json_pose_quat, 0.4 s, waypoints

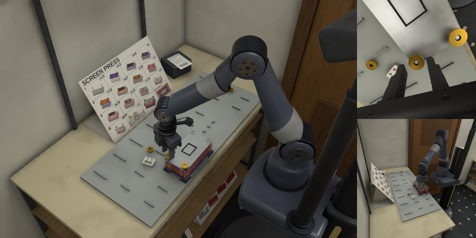R 454 188 118, 0 -1 -100, -96 30 0, 35. Base. Camera -93 852 1153, 42 -57 -71, -80 -60 -1
{"arm": {"position": [0.454, 0.188, 0.118], "rotation": [0.003, 0.594, -0.805, 0.002], "gripper": 0.035}, "base": [0.000, 0.000, 0.000]}

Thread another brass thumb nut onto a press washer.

{"arm": {"position": [0.467, 0.184, 0.141], "rotation": [0.003, 0.862, -0.507, 0.004], "gripper": 0.038}}
